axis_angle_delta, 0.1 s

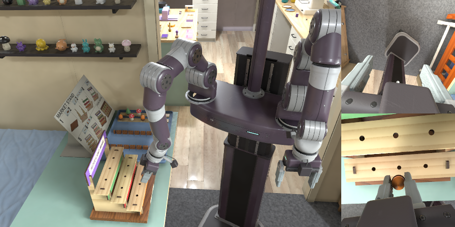R 355 -302 121, 20 -33 -92, -85 -52 0, 26. L 269 253 312, 0 0 -100, 43 -90 0, 94. Base. Camera 999 246 1054, -69 -43 -59, -51 86 -4

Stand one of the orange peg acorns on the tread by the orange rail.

right position: 4.7 0.3 0.2; rotation: 0.02 0.00 1.00 8.7; gripper: 0.0
left position: 0.0 0.0 0.0
base: 0.0 0.0 0.0
